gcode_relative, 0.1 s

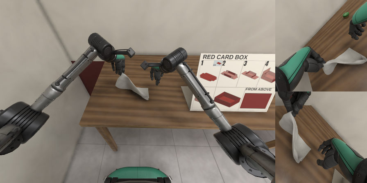R 552 -97 921, 1 -1 -100, 98 18 1, 26, tips 11 26 125, 25 68 125, 4 66 126, -13 66 122, -28 68 109. L 580 88 953, -1 0 -100, -97 22 1, 0, tips 12 -45 124, 23 -51 126, 3 -47 125, -12 -47 121, -28 -49 109. Base. Head 0 42. Camera 131 0 1306, 66 0 -75, 0 -100 0

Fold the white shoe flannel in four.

T1 G91 G1 X-4.7 Y5.0 Z-7.7 A0.3 B0.0 C-0.2 S26.0
T1 M100 (index) -1.0 -0.6 0.0
